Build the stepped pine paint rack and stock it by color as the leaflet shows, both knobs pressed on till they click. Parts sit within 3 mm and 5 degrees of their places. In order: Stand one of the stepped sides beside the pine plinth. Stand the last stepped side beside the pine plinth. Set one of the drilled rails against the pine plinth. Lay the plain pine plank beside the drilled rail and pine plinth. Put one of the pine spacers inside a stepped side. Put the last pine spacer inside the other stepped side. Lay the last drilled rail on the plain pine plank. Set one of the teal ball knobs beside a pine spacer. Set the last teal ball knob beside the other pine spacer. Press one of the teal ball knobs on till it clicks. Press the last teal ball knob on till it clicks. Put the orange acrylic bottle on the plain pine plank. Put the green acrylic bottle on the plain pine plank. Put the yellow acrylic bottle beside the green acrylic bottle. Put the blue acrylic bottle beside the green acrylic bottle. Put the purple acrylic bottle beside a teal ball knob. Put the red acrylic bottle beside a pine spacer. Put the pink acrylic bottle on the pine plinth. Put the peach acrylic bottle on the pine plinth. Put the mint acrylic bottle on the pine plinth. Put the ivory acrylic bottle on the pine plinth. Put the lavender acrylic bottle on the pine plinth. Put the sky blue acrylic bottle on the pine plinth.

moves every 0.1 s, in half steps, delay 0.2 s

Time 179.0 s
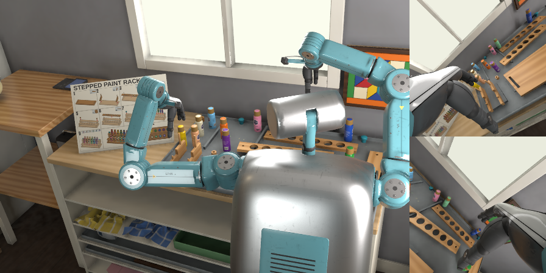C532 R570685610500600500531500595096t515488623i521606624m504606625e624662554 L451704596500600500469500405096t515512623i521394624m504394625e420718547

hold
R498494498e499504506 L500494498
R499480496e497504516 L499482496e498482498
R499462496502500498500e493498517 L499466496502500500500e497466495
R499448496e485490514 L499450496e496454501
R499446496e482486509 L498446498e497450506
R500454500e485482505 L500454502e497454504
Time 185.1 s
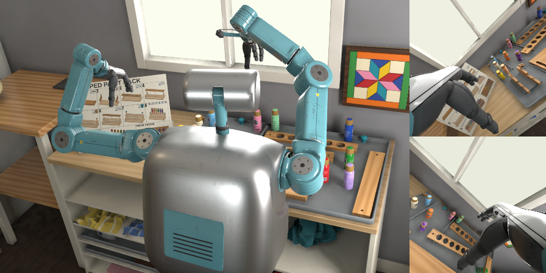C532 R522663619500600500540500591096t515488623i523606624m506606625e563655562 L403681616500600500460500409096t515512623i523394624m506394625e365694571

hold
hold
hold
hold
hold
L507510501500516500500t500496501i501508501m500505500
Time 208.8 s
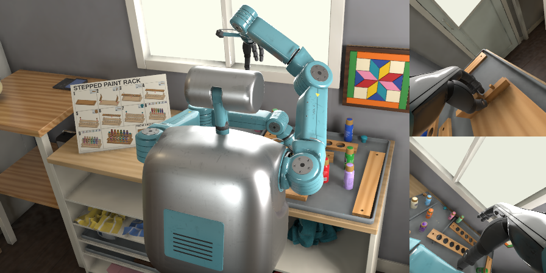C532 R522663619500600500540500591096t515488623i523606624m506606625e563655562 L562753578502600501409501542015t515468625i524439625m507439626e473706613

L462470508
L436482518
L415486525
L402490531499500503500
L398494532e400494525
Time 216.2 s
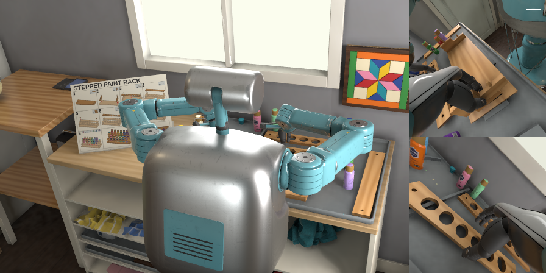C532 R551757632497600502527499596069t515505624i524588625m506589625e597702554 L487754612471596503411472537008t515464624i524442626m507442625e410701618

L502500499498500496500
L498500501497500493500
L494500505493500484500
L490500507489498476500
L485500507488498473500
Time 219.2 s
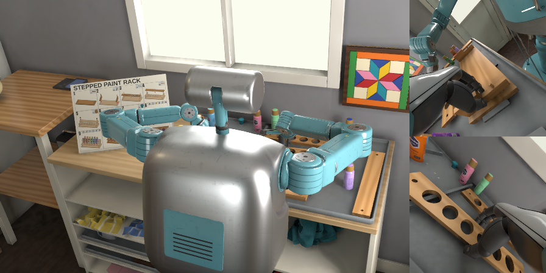C532 R551764632497600502527499596055t515511624i524581625m506582625e597706554 L485755613502600500407502538013t515467625i524439626m507439626e393704608

Rt500506500i500499500m500499500 L501428502
Rt500511499i499497500m500497499 L498440510500496500500t500504500i500496500m500496500
R500496500t501512499i499496500m500496499 L497454523498490501500
R500480500t501511499i499494500m500494499 L495456548498482501500
R500460500i500493499m500493499 L493452571500474500500e503476503
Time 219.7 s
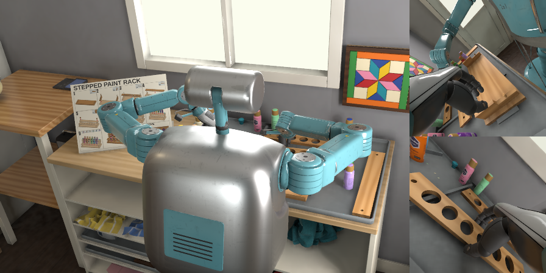C532 R551764632496600502527499596053t515513625i524580626m506580626e597706554 L484737613503600500407502537023t515472625i524434626m507434626e393698609

R497446497 L490452586501468502500
R491438491500502500500t500511499 L490456594501464502500
R484430474498506501500e505458502 L492462600501464502500
R474420461497508499500 L494464604501466502500
R466420448499510498500 L494466604500468500500
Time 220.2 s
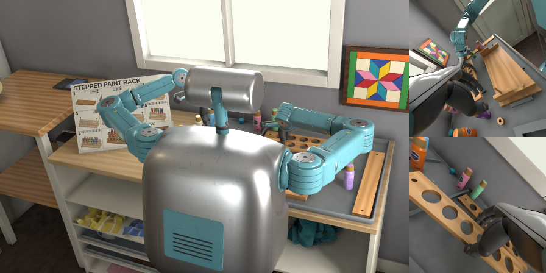C532 R550753631496600502527499596051t515513624i524579625m506579626e598701554 L482724632502600500401502513029t514475625i524431626m507431626e395693610

R457424438499510498500 L495466601500470500500e534478518
R453434429497508499500 L495466596501474502500
R448444423497506499500 L495468588503476501500
R443462418497506497500e477468517 L496476565503478501500
R440476415497506497500e470466522 L497482543501482502500
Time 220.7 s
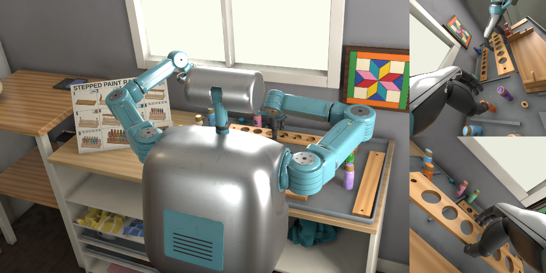C532 R541734617497600502535499594051t515513624i524579625m507579626e597690555 L480715659501600499401501485029t514475625i524431626m507431626e403688615

R441498417497506499500e466458522 L499492522501490502500
R443522422497504499500e455450522
R447544432e453456523
R457558443497502499500e452478526 L499500498
R472560462497502499500e460506524
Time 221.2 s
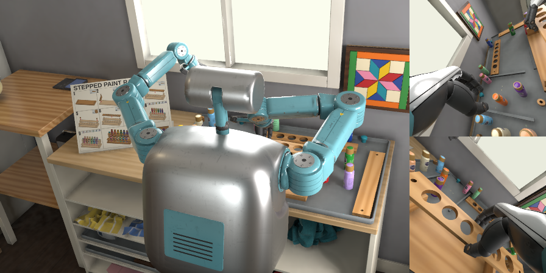C532 R526730595499600501540499592051t515513624i524579625m507579626e589680560 L480711669500600499404500473029t514475625i524431626m507431626e409686617

R485552481
R494544492
R498536496
R500522500
hold
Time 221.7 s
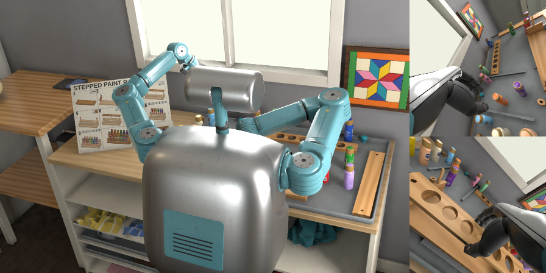C532 R520744586500600500541500591051t515513624i524579625m507579626e581681565 L480711669500600500404500473029t514475625i524431626m507431626e408686617

R500500500
hold
Rt502512499
hold
hold
R500502500
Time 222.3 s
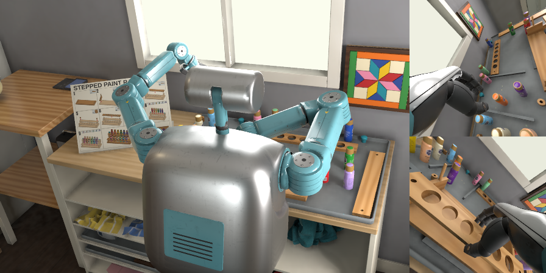C532 R520747586500600500540500591051t515513624i524579625m507579626e581683566 L480711669500600500404500473029t514475625i524431626m507431626e408686617

R500506500499500498500
R501510502498502496500
R501510502
R500512500
R500512500
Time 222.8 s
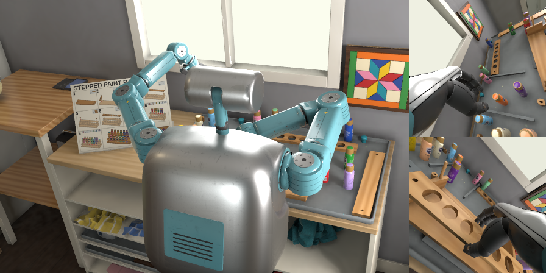C532 R520748586501600499541500591051t516513625i524579625m506579626e580683566 L480711669500600500404500473029t514475625i524431626m507431626e408686617

R500510500t500512499
R500510500
R500514500
R500500500
hold
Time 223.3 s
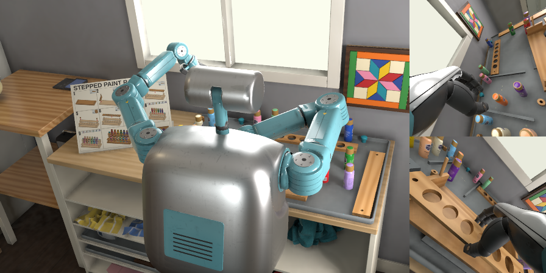C532 R520750587501600500541500591051t516513625i524579625m506579625e579685567 L480711669500600500404500473029t514475625i524431626m507431626e408686617

R500496500
hold
hold
hold
R499488498
R499478498
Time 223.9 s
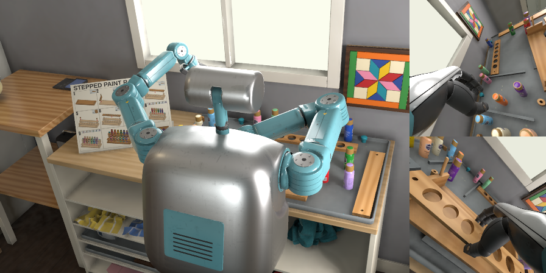C532 R520750587502600499541500591051t516513625i524579625m506579626e580685567 L480711669500600500404500473029t514475625i524431626m507431626e408686617

R499476498501498502500
R499482498502498504500
R500490500
hold
R500498500
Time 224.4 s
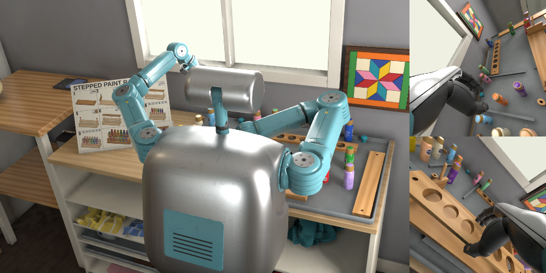C532 R520746586500600500540500591051t516513625i524579625m506579626e581683566 L480711669500600500404500473029t514475625i524431626m507431626e408686617

hold
hold
Rt499512499
hold
hold
R500502500
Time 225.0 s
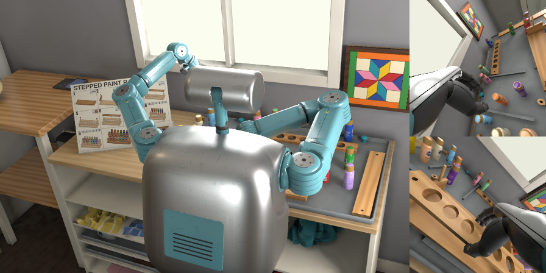C532 R520746586500600500540500591052t515513625i524579625m506579626e581683566 L480711669500600500404500473029t514475625i524431626m507431626e408686617

R501508502
R501510502499498498500
R501510502
hold
R500502500499500498500
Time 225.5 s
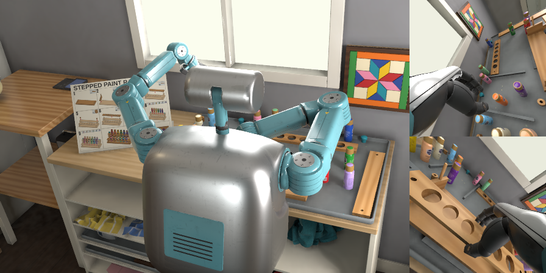C532 R520747586501600500540500592052t515513625i524579625m506579626e581683566 L480711669500600500404500473029t514475625i524431626m507431626e408686617

hold
hold
Rt502512499
hold
hold
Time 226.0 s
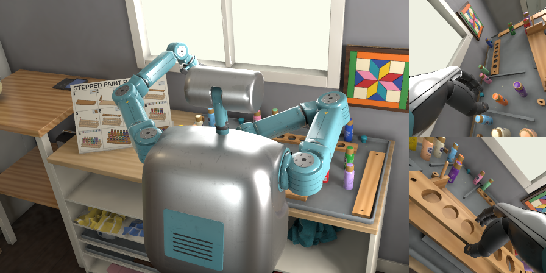C532 R520748586502600499539500592052t515513625i524579625m506579626e580684566 L480711669500600500404500473029t514475625i524431626m507431626e408686617

R501500502
R501504502503502501500
R500510500503504501500
R500512500
R500512500500502500500
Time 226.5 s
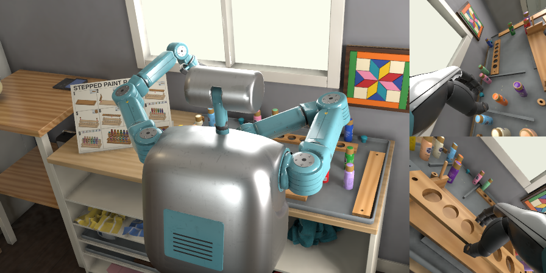C532 R520749587501600500540499591052t516512625i524579625m506579626e580684566 L480711669500600500404500473029t514475625i524431626m507431626e408686617

R500512500
R500512500
R500510500
R500514500
R500498500
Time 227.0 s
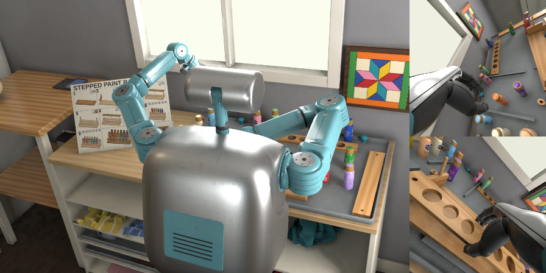C532 R520751587501600501542499591051t516512625i524579625m506579625e580686567 L480711669500600500404500473029t514475625i524431626m507431626e408686617

hold
Rt500509499i499493500m500496500
hold
Rm500497499
Rt501510498i500492499m500497499
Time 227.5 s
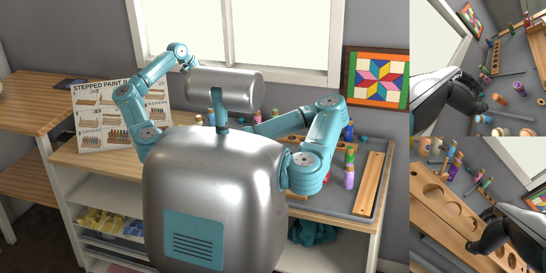C532 R520751587501600500542499591041t515519624i524576625m506572625e580686567 L480711669500600500404500473029t514475625i524431626m507431626e408686617

R500494500
R500486500m500499500
R500480500
R500480500497496499500
R500486500
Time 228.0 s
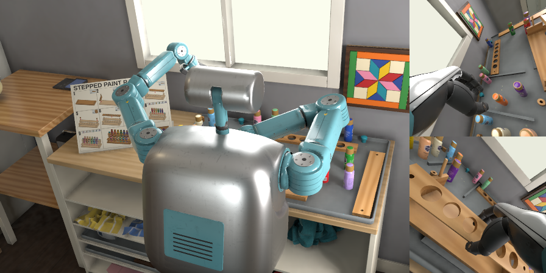C532 R520749587501600500541499591039t515518624i525575625m506570624e580686566 L480711669500600500404500473029t514475625i524431626m507431626e408686617

hold
hold
hold
hold
hold
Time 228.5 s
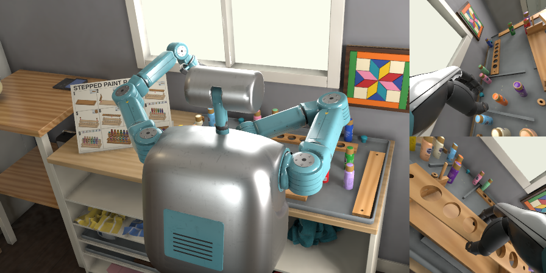C532 R520747587502600499540500592039t515518624i525575625m506570624e581684566 L480711669500600500404500473029t514475625i524431626m507431626e408686617

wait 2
R500500500495500502500
R499504498485502507500
R499508498478504510500t502511498
R500510500476506511500
R500510500476506511500
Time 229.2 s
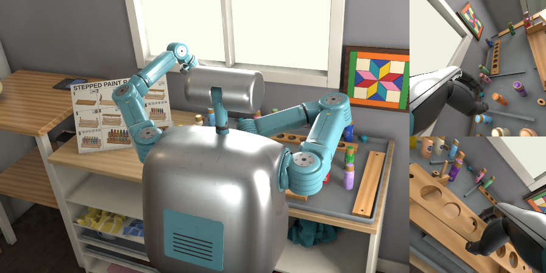C532 R520748586499600492541508591039t515518624i525575625m506570624e582685565 L480711669500600500404500473029t514475625i524431626m507431626e408686617

R499510498476506511500
R500508500480504509500
hold
hold
hold
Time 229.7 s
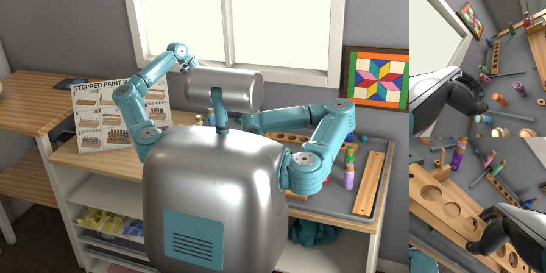C532 R519750586489596473543529585039t515519624i525575625m506570624e585689564 L480711669500600500404500473029t514475625i524431626m507431626e408686617

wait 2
R499502498
R499506498t503510499i498493499
R501510497498502501500
R501512497
R500512500e498500501
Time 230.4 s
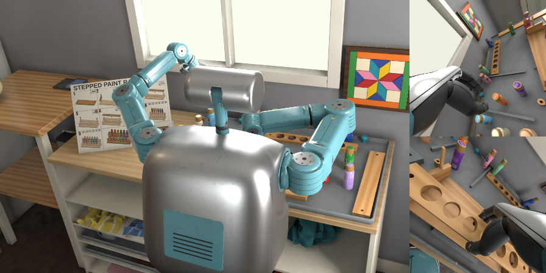C532 R519751585489596473543529585039t515519624i524575625m506570624e585689564 L480711669500600500404500473029t514475625i524431626m507431626e408686617

R500512500
R500510500
R500512500
R500512500t500510499i500493500m500498500
R500512500t499507499i500495500m500497500
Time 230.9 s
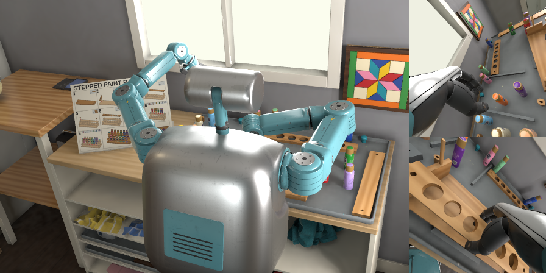C532 R519754585489595472544530585037t517520624i523574625m506570624e585691564 L480711669500600500404500473029t514475625i524431626m507431626e408686617

R500512500t499506499i500496500m500496500
R500512500t499507499i500495500m500496500
R500510500
Rt500508498m500498499
Rt500509498i500496499m500497499
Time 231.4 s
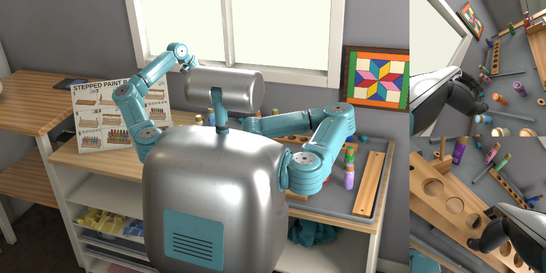C532 R519757585489595472544530585025t516526624i523567625m506566624e585692564 L480711669500600500404500473029t514475625i524431626m507431626e408686617

hold
Ri500497499m500498500
R501496502i500498500
R501486502m500499500
R500476500t500504500i500499500m500498500
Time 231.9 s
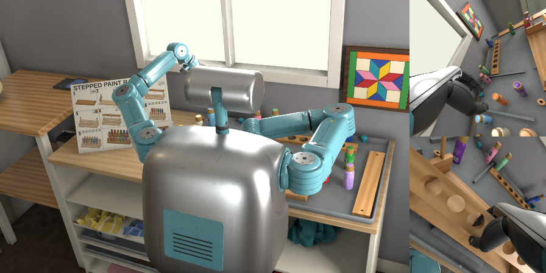C532 R519757585489595472544530585014t516533622i523562624m506562623e585693564 L480711669500600500404500473029t514475625i524431626m507431626e408686617

R500470500i500498500
R500470500t500504500i500498500m500498500
R501474502499498498500i500497500m500497500
R499480503t501505499m500496500
R498488501t501505498i500497499m500496499
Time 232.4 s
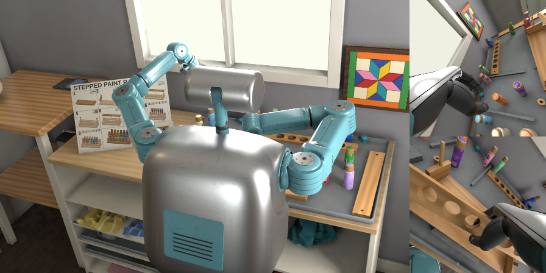C532 R519752585489595472544530585010t516535623i523560624m506561624e586690564 L480711669500600500404500473029t514475625i524431626m507431626e408686617

Rt500506498i499497499
hold
Rm500496499
R500500500502500499500
hold
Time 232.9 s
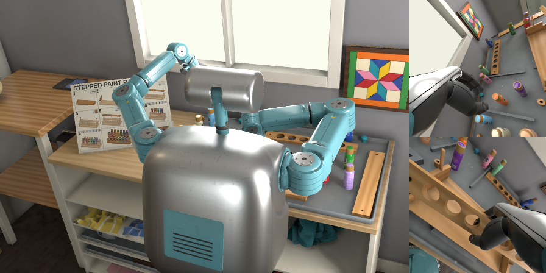C532 R519749585490595472543530585008t516536623i523559624m507559624e585688564 L480711669500600500404500473029t514475625i524431626m507431626e408686617

hold
R500488500
R500478500
R501472502501500502500
R503470501
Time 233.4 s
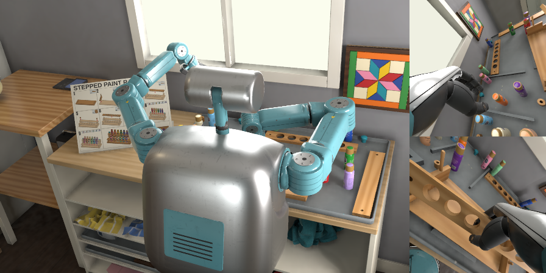C532 R519747585490596473543529585008t516536623i523559624m507559625e585688564 L480711669500600500404500473029t514475625i524431626m507431626e408686617

R503464501502500505500
R504458500503500507500e518476486
R506454504504500509500e519474483
R509456505504500509500
R514460511506500508500
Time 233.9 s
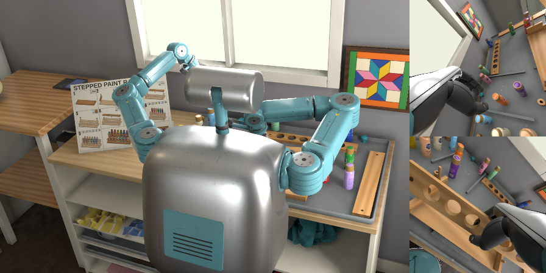C532 R520738586486596475542529586008t516536623i523559624m507559625e588683562 L480711669500600500404500473029t514475625i524431626m507431626e408686617

R521466521508500507500
R531478534512502501500
R538490545514504498500
R542498549514504496500
R543500551514502496500
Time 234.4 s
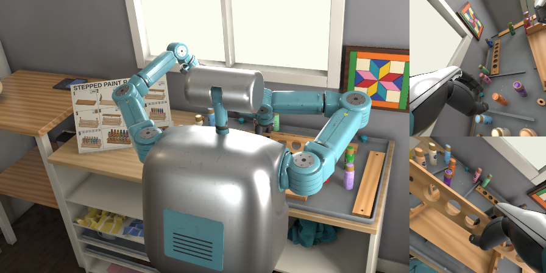C532 R525730592481597482542524588008t516536623i523559624m507559625e594680557 L480711669500600500404500473029t514475625i524431626m507431626e408686617

R544500548515502495500
R544502548515502495500
R543502551516504497500e517500484
R543504551516504497500e514504487
R539512548515502495500e513512490
